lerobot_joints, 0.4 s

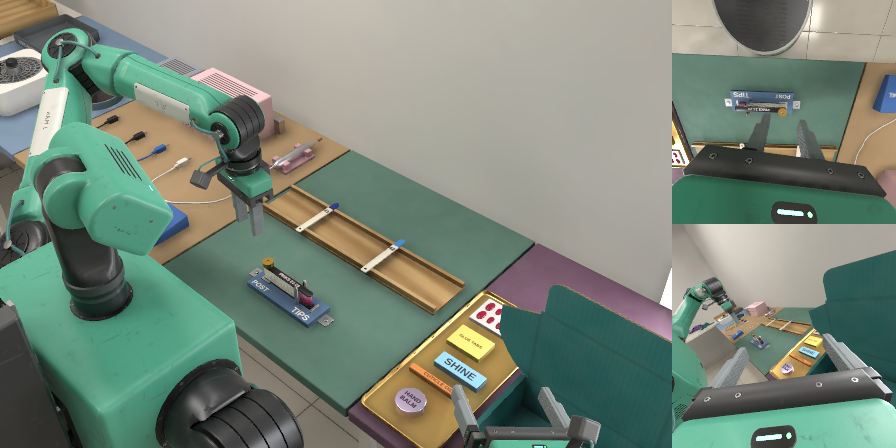R joints -7 42 65 126 -55 88 -14, 342 -440 241, 60 79 -14, 76 -61 -22, 110. L joints 122 43 -99 127 -64 87 -106, 410 143 174, 0 0 -100, 13 99 0, 40. Torso joints 478. Base. Camera -228 -728 1030, 54 55 -63, 70 -72 -3
{"right_j1.pos": -6.9, "right_j2.pos": 41.5, "right_j3.pos": 64.8, "right_j4.pos": 126.5, "right_j5.pos": -55.4, "right_j6.pos": 88.4, "right_j7.pos": -14.3, "right_grip.pos": 100, "left_j1.pos": 121.6, "left_j2.pos": 42.7, "left_j3.pos": -99.3, "left_j4.pos": 126.5, "left_j5.pos": -64.1, "left_j6.pos": 86.7, "left_j7.pos": -106.5, "left_grip.pos": 36, "t1.pos": 478.2, "forward.pos": 0.0, "left.pos": 0.0, "turn_left.pos": 0.0}

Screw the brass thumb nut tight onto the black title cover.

{"done": true}
